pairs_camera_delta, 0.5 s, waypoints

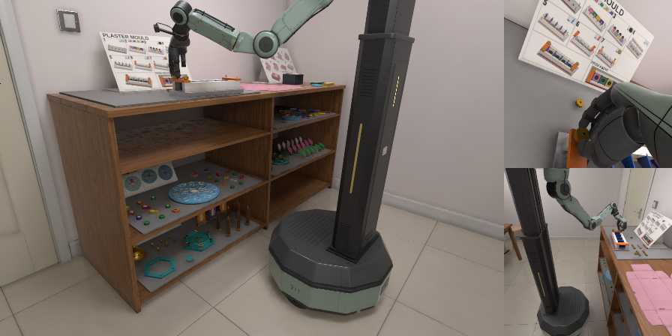R -337 -418 1294, -2 94 35, -36 -33 87, 13, tips 18 41 148, 32 77 150, 8 69 148, -14 52 68. Base. Camera 1045, 2 -94 -35

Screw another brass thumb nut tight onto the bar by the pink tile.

position x=-2 y=+0 z=+0 rotation rx=-0.2 ry=+0.2 rz=+0.1 grip=+5 thumb thumb_x=+0 thumb_y=-2 thumb_z=+0 index index_x=+0 index_y=+3 index_z=+0 middle middle_x=+0 middle_y=+3 middle_z=+0 ring ring_x=+0 ring_y=+0 ring_z=+0
